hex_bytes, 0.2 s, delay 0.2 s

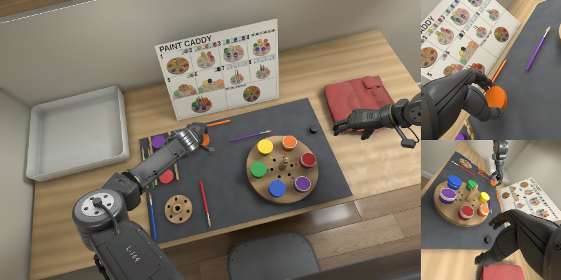R 362 742 323, 0 100 0, -96 0 29, 66, tips 12 0 105, 20 79 105, 5 79 105, -8 34 55, -18 33 50. L -107 826 360, -1 100 -2, -19 -2 -98, 45, tips 13 -12 105, 21 -69 105, 5 -71 105, -8 -35 48, -18 -34 44. Base. Camera 894, -8 91 40, 100 9 0

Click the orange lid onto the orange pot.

7FD7FC8028008008002CE800800800800800800800800800800800800800800800A397917927C680D8929F0800800800800800800800800800800800800800800800800800800
